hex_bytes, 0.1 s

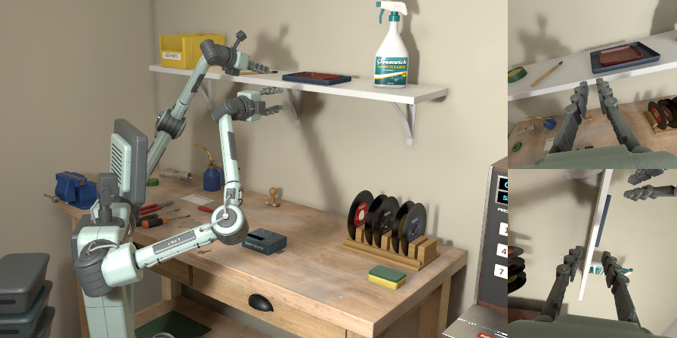R 70 316 1844, 62 -1 79, 0 -100 -1, 40. L 24 246 2025, 63 29 72, 75 0 -66, 18. Camera 824, 0 28 96, 100 0 0

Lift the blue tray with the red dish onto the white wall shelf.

done
